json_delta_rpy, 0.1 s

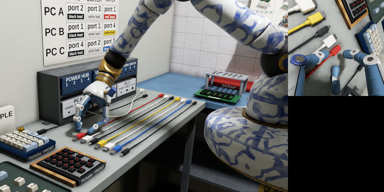R 540 267 27, -4 65 -76, 85 42 32, 35, tips 0 -26 146, 22 13 146, -23 13 147. Base. Camera -35 862 383, 50 -82 -29, -84 -54 6

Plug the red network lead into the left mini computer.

{"arm": {"position": {"x": 2.1, "y": -0.2, "z": -1.2}}}
